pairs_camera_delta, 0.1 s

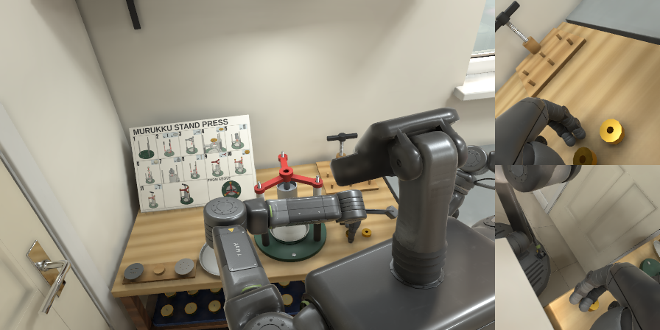R 506 193 910, 11 81 57, -85 37 -37, 44, tips 15 17 124, 23 76 125, 6 76 125, -10 40 66, -21 39 59. L 307 198 1007, 11 81 57, -23 58 -78, 44, tips 15 -17 124, 23 -76 125, 6 -77 125, -10 -40 66, -22 -39 59. Base. Camera 794, -11 -81 -58

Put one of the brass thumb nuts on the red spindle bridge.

R: position x=+0 y=+0 z=+0 grip=+1 thumb thumb_x=+0 thumb_y=+0 thumb_z=+0 index index_x=+0 index_y=-1 index_z=+0 middle middle_x=+0 middle_y=+0 middle_z=+0 ring ring_x=-1 ring_y=+0 ring_z=+0 little little_x=+0 little_y=+0 little_z=+0 | L: position x=+1 y=+4 z=+2 rotation rx=+0.1 ry=+0.0 rz=+0.0 grip=+1 thumb thumb_x=+0 thumb_y=+0 thumb_z=+0 index index_x=+0 index_y=+0 index_z=+0 middle middle_x=+0 middle_y=+0 middle_z=+0 ring ring_x=+0 ring_y=+0 ring_z=+0 little little_x=+0 little_y=+0 little_z=+0 | base forward=+0 left=+0 turn_left=+0.0
